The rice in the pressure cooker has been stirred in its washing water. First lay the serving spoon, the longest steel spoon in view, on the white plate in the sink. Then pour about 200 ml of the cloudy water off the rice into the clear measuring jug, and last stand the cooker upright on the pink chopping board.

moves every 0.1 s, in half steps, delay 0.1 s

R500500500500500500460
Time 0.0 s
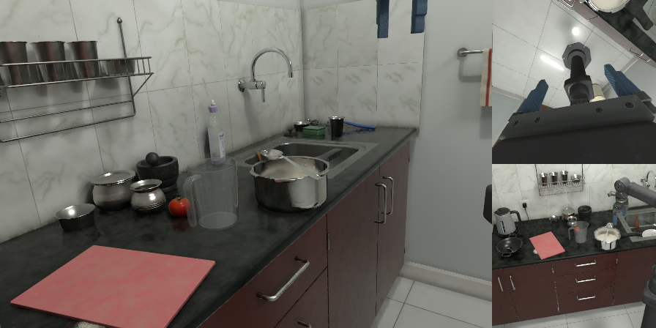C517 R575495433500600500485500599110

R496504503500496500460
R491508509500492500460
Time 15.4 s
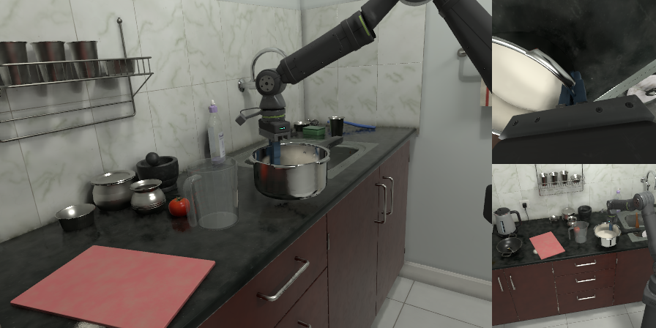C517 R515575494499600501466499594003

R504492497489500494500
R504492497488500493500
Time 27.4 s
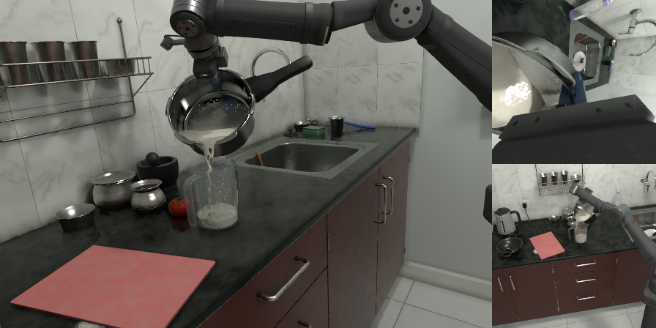C517 R481515482511566574510425565003

hold
hold
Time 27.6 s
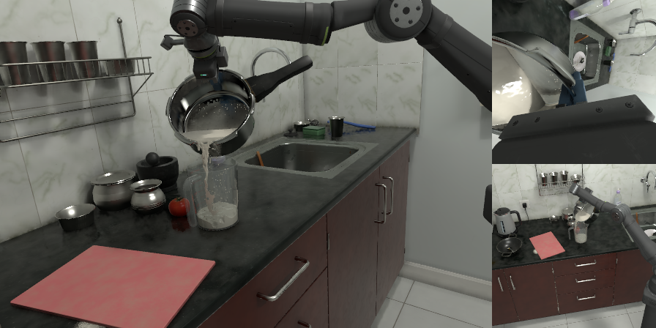C517 R481515482511566574510425565003

hold
hold
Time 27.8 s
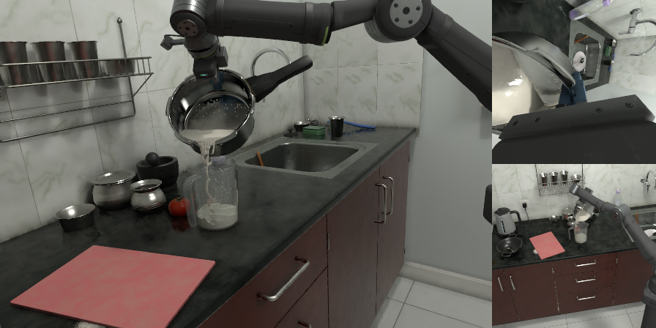C517 R481515482511566574510425565003

R503496495
hold
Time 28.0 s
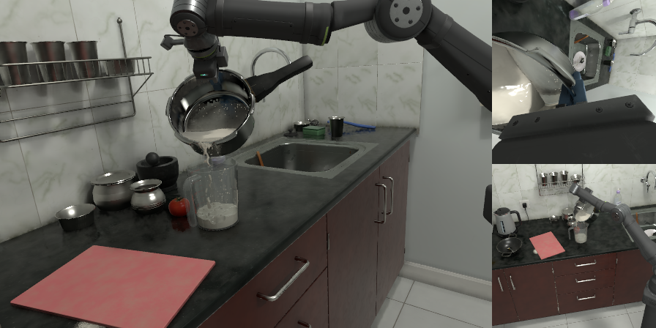C517 R481515482511566574510425565003

hold
hold
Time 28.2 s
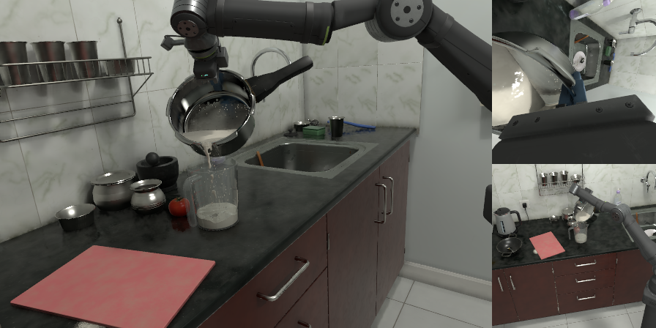C517 R482516482511566574510425565003

hold
hold
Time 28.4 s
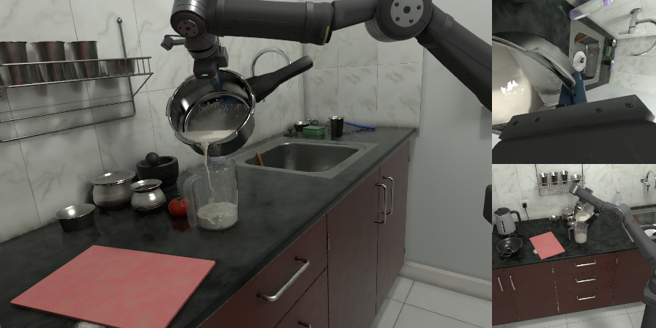C517 R482516482511566574510425566003

hold
hold
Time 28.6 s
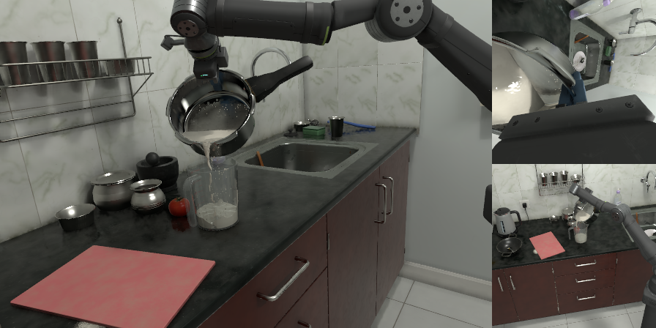C517 R482516482511566574510425565003

hold
hold
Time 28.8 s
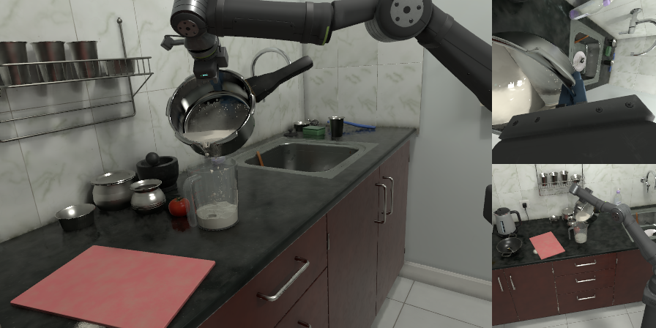C517 R482516482511566574510425565003

hold
hold
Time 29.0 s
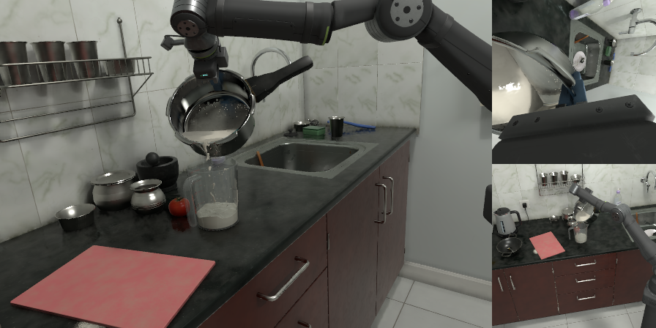C517 R482516482511566574510425565003

R503496504493500501500
R504500509488500501500
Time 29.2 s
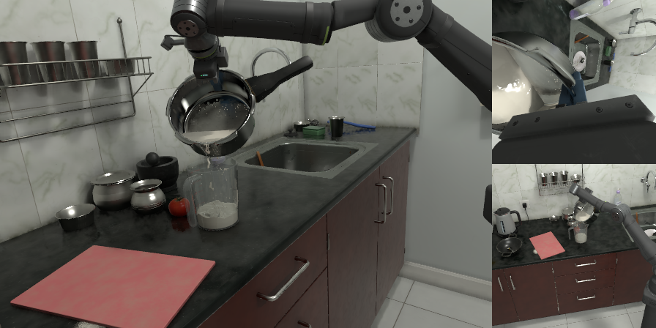C517 R482516482511566574510425566003

R506506519481500501500
R506512523476500503500
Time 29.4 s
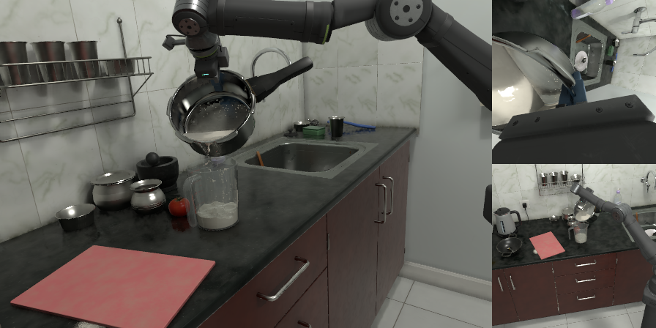C517 R482517484511569571510428568003

R506516531470500504500
R508518532469500504500
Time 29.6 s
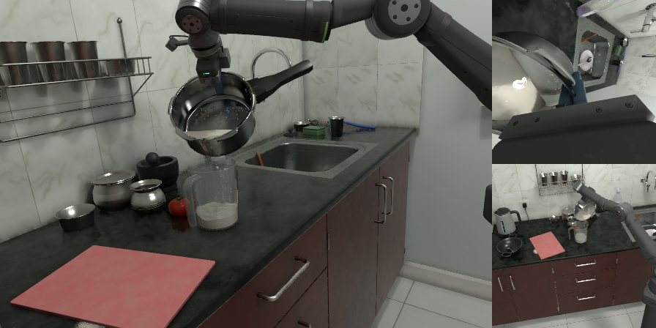C517 R482519487510575565511434574003

R509518525469500504500
R512516516470500504500
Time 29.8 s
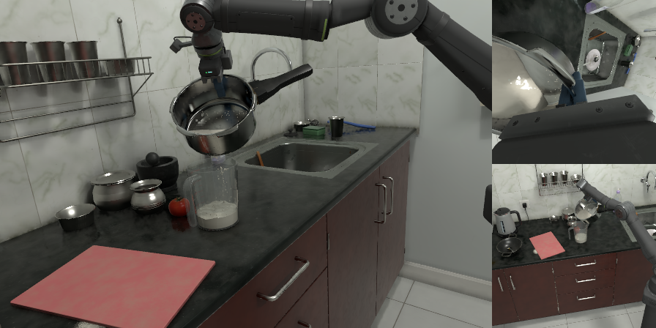C517 R483522490509582557512442581003

R518514496470498504500
R525510475471496503500
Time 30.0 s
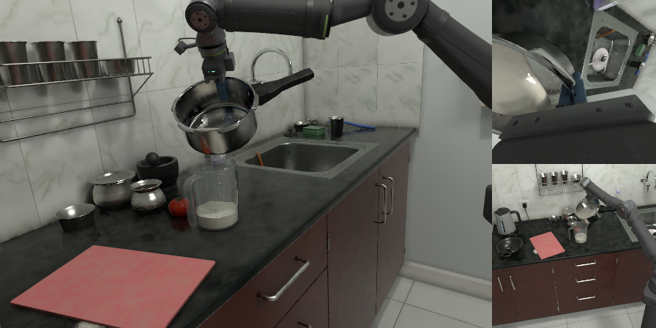C517 R485525492507588548513452587003

R530506448471496503500
R535502426472498501500
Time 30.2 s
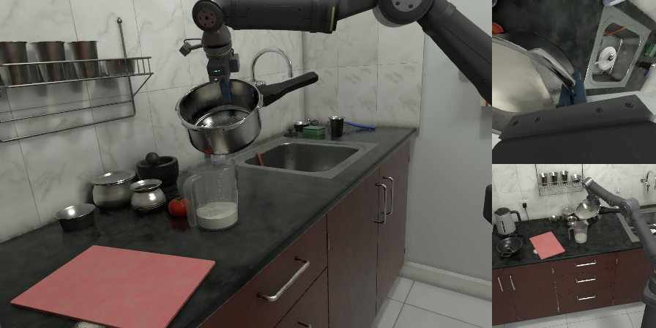C517 R488526487505591540512459591003

R535500405474502502500
R533498393477504501500
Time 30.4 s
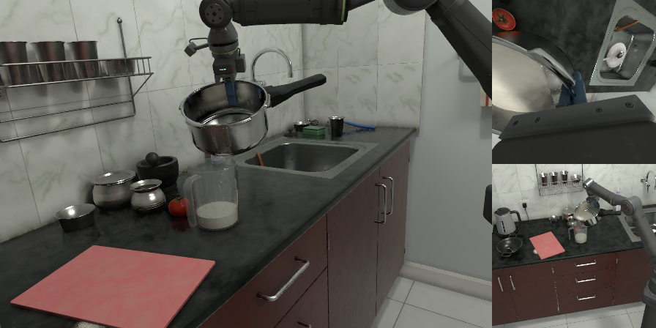C517 R491527480504593536512464593003

R524500383478508502500
R515500383479514500500
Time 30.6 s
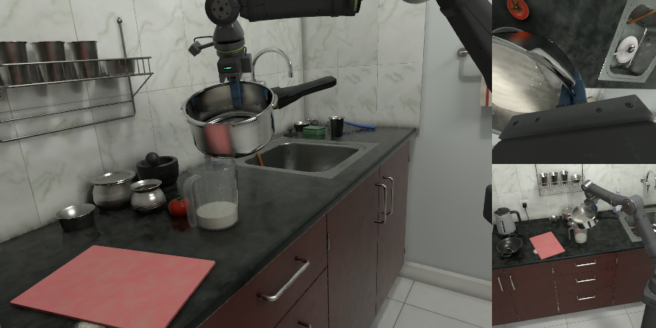C517 R494528466504596529515471594003

R502504387481522501500
R491508395481524501500
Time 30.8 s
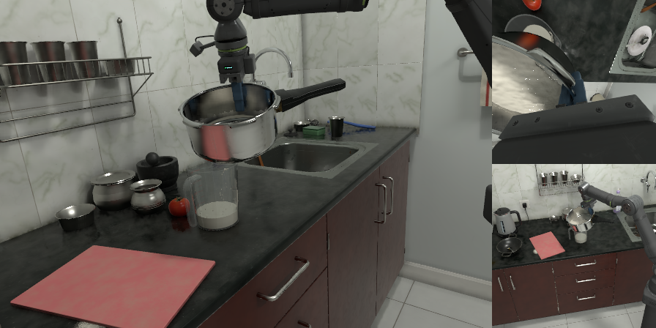C517 R495528456505597525521474594003

R483510409483526502500
R479510416486526501500
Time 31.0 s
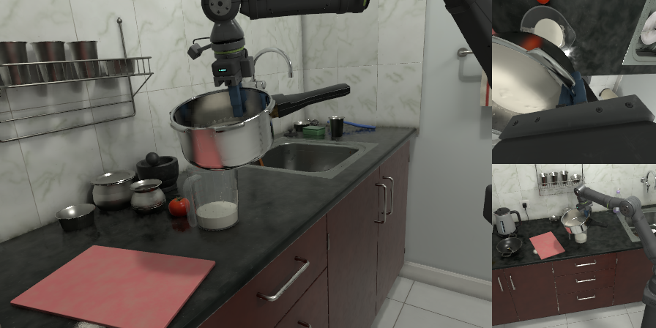C517 R494531444507598520533478592003

R476514426487526502500
R474516429486526504500
